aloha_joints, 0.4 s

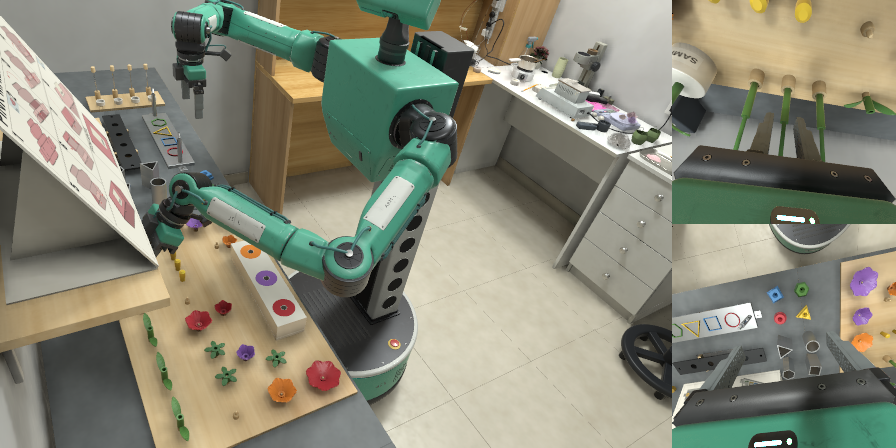R joints 95 57 -80 118 -81 102 -117, 496 -265 267, 0 0 -100, 2 100 0, 110. L joints 68 30 -71 91 41 -77 58, 743 132 107, 57 -1 -82, 1 100 0, 28. Torso joints 613. Base. Camera 880 1002 922, -47 -63 -62, -86 50 15
[1.178, 0.518, -1.246, 1.585, 0.720, -1.347, 1.004, 0.25, 1.664, 0.994, -1.388, 2.053, -1.406, 1.772, -2.044, 1.00, 0.613, 0.000, 0.000, 0.000]

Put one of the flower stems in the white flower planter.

[1.165, 0.507, -1.250, 1.549, 0.709, -1.318, 0.993, 0.25, 1.664, 0.994, -1.388, 2.053, -1.406, 1.772, -2.044, 1.00, 0.613, 0.000, 0.000, 0.000]
